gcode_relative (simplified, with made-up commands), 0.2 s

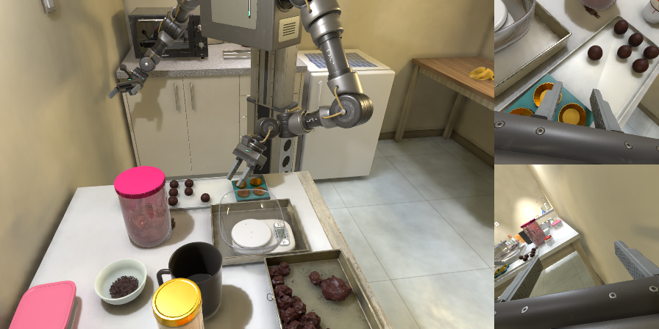R 318 -545 155, 82 57 -7, 54 -81 -23, 110. L 366 223 58, 68 -8 -73, -11 -99 0, 44. Base. Camera 1024 855 711, -63 -55 -54, -66 75 1

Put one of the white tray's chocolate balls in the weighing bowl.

T2 G91 G1 X39.6 Y-17.5 Z1.3 A-0.1 B-0.1 C1.8 S43.6
